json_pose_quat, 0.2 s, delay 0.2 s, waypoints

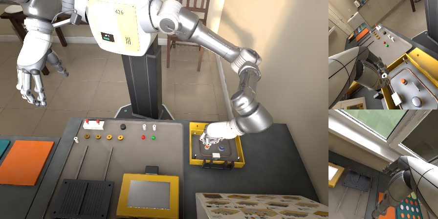R 561 38 442, 0 0 -100, 100 0 0, 104, tips 9 -10 133, 25 112 135, 7 113 135, -11 113 131. L 398 523 122, 0 -1 -100, -16 99 -1, 6, tips 17 -40 134, 26 -63 135, 7 -61 135, -11 -47 60. Base. Camera 856 467 836, -61 -20 -77, -30 95 0
{"right": {"position": [0.561, 0.038, 0.442], "rotation": [0.000, 0.707, 0.707, -0.001], "gripper": 0.104, "thumb": [0.009, -0.010, 0.133], "index": [0.025, 0.112, 0.135], "middle": [0.007, 0.113, 0.135], "ring": [-0.011, 0.113, 0.131]}, "left": {"position": [0.398, 0.523, 0.122], "rotation": [0.001, 0.078, -0.997, 0.006], "gripper": 0.006, "thumb": [0.017, -0.040, 0.134], "index": [0.026, -0.063, 0.135], "middle": [0.007, -0.061, 0.135], "ring": [-0.011, -0.047, 0.060]}, "base": [0.000, 0.000, 0.000]}

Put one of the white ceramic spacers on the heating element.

{"left": {"position": [0.407, 0.621, 0.119], "rotation": [0.000, 0.074, -0.997, 0.000], "gripper": 0.000, "thumb": [0.017, -0.051, 0.130], "index": [0.025, -0.055, 0.133], "middle": [0.006, -0.058, 0.133]}}
